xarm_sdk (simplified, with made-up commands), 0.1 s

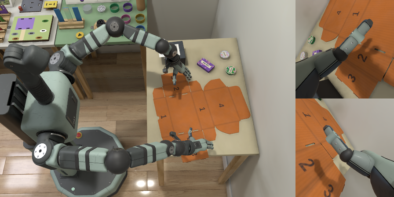R 694 -123 838, 17 5 -98, 94 29 18, 44, tips 96 32 46, 18 89 104, 3 90 105, -11 90 102. L 592 268 862, -37 3 -93, -93 9 37, 81, tips 103 -20 37, 23 -121 81, 4 -130 85, -15 -122 81. Base. Camera 512 -548 2155, -4 47 -88, 100 -1 -5
right.set_servo_cartesian([693.9, -122.8, 837.7, 169.7, 0.0, 107.1])
right.set_gripper_position(467)
right.move_thumb(96.3, 32.4, 45.9)
right.move_index(17.8, 89.0, 104.3)
right.move_middle(3.3, 89.6, 105.3)
right.move_ring(-10.5, 89.9, 102.2)
left.set_servo_cartesian([592.1, 267.8, 862.1, 158.3, 0.0, -95.4])
left.set_gripper_position(850)
left.move_thumb(102.8, -20.5, 36.5)
left.move_index(22.7, -120.9, 81.0)
left.move_middle(3.8, -129.8, 84.9)
left.move_ring(-14.8, -122.0, 81.4)
base.move(0.0, 0.0, 0.0)

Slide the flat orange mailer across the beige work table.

right.set_servo_cartesian([694.5, -123.4, 836.5, 169.7, 0.0, 107.0])
right.set_gripper_position(448)
right.move_thumb(96.8, 34.7, 42.2)
left.set_servo_cartesian([592.4, 267.8, 861.8, 158.3, -0.1, -95.4])
left.move_thumb(102.8, -20.5, 36.4)
left.move_index(22.6, -120.8, 81.1)
left.move_middle(3.7, -130.1, 84.8)
base.move(0.2, -0.3, 0.0)
